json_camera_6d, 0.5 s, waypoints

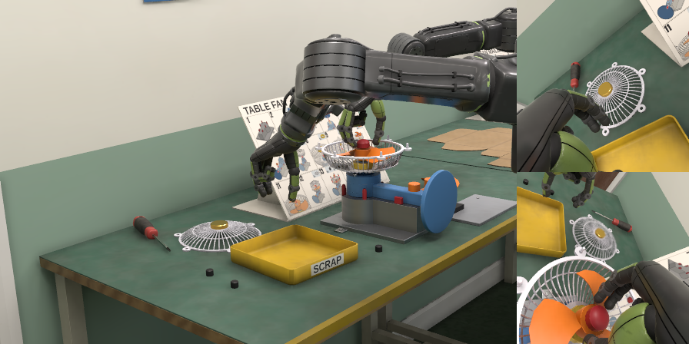R 240 -72 1678, 6 96 26, -99 9 -11, 38, tips 15 20 124, 24 73 125, 6 73 125, -10 40 66, -21 39 60. L 41 41 1515, 5 96 26, 73 14 -67, 54, tips 15 -12 124, 24 -81 125, 6 -81 125, -10 -41 66, -21 -39 59. Base. Camera 557, -5 -97 -25
{"right": {"position": [0.240, -0.072, 1.678], "rotation": [0.125, 0.253, -0.959, -0.990, 0.089, -0.106], "gripper": 0.038, "thumb": [0.015, 0.020, 0.124], "index": [0.024, 0.073, 0.125], "middle": [0.006, 0.073, 0.125], "ring": [-0.010, 0.040, 0.066], "little": [-0.021, 0.039, 0.060]}, "left": {"position": [0.041, 0.041, 1.515], "rotation": [0.678, -0.224, 0.700, 0.733, 0.140, -0.665], "gripper": 0.054, "thumb": [0.015, -0.012, 0.124], "index": [0.024, -0.081, 0.125], "middle": [0.006, -0.081, 0.125], "ring": [-0.010, -0.041, 0.066], "little": [-0.021, -0.039, 0.059]}, "base": [0.000, 0.000, 0.000]}

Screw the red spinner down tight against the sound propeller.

{"right": {"position": [0.238, -0.072, 1.679], "rotation": [0.809, 0.103, -0.579, -0.585, 0.240, -0.775], "gripper": 0.038, "thumb": [0.016, 0.020, 0.124], "index": [0.024, 0.073, 0.125], "middle": [0.006, 0.073, 0.125], "ring": [-0.010, 0.040, 0.066], "little": [-0.021, 0.039, 0.059]}, "left": {"position": [0.041, 0.042, 1.514], "rotation": [0.678, -0.223, 0.700, 0.733, 0.139, -0.666], "gripper": 0.054, "thumb": [0.015, -0.012, 0.124], "index": [0.024, -0.082, 0.125], "middle": [0.006, -0.081, 0.125], "ring": [-0.010, -0.041, 0.065], "little": [-0.021, -0.039, 0.059]}, "base": [0.000, 0.000, 0.000]}
